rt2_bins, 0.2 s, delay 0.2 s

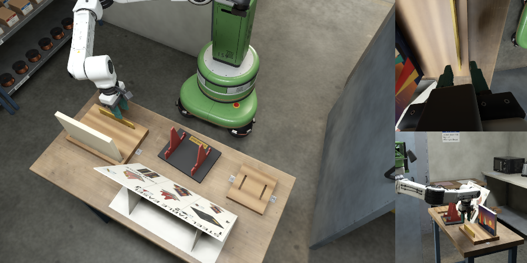R 775 -125 111, 4 13 -99, -100 -5 -5, 36. Base. Camera 1237 434 1090, -45 -23 -87, -43 90 -1

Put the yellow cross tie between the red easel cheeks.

0 129 124 126 129 130 125 157 128 128 128
